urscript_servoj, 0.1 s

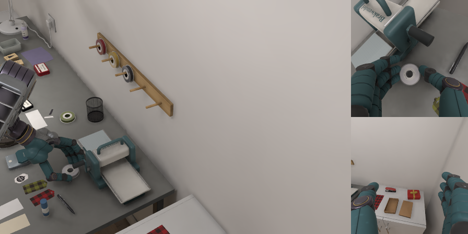R joints 30 35 32 142 -46 -44 64, 624 81 576, 60 77 -22, 80 -60 7, 202, tips 0 -119 232, 37 116 235, 0 116 235, -37 116 235. L joints 95 68 -24 71 86 64 -84, -5 912 39, 60 16 -78, -5 -97 -23, 59, tips 0 45 232, 37 -42 234, 0 -42 234, -37 -45 235. Torso joints 292. Camera 632 -354 1539, -11 74 -66, 98 19 4
servoj([0.5196, 0.6133, 0.5569, 2.4706, -0.8050, -0.7615, 1.1155]) # right
rq_move(0) # right
set_thumb([0.000, -0.119, 0.232]) # right
set_index([0.037, 0.116, 0.235]) # right
set_middle([0.000, 0.116, 0.235]) # right
set_ring([-0.037, 0.116, 0.235]) # right
servoj([1.6591, 1.1935, -0.4152, 1.2326, 1.4982, 1.1108, -1.4644]) # left
rq_move(181) # left
set_thumb([0.000, 0.045, 0.232]) # left
set_index([0.037, -0.042, 0.234]) # left
set_middle([0.000, -0.042, 0.234]) # left
set_ring([-0.037, -0.045, 0.235]) # left
set_torso([0.292])

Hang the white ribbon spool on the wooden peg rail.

servoj([1.6590, 1.1939, -0.4138, 1.2340, 1.5007, 1.1086, -1.4684]) # left
rq_move(190) # left
set_thumb([0.000, 0.040, 0.230]) # left
set_index([0.037, -0.039, 0.234]) # left
set_middle([0.000, -0.039, 0.234]) # left
set_ring([-0.037, -0.041, 0.234]) # left
